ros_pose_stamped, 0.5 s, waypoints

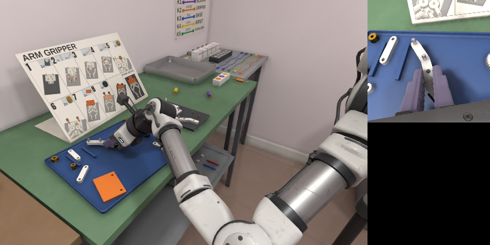R 845 133 33, 76 19 -63, 24 -97 0, 13. Base. Camera 362 499 467, 43 -73 -53, -85 -53 4
pose: {position: {x: 0.8454, y: 0.1333, z: 0.0327}, orientation: {x: -0.895, y: -0.108, z: -0.428, w: 0.054}}
gripper: {position: 0.0128}
base: {forward: 0.0000, left: 0.0000, turn_left: 0.000}

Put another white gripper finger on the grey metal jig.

pose: {position: {x: 0.8097, y: 0.0399, z: 0.0627}, orientation: {x: -0.902, y: -0.006, z: -0.432, w: 0.005}}
gripper: {position: 0.0000}
base: {forward: -0.0004, left: 0.0003, turn_left: 0.000}
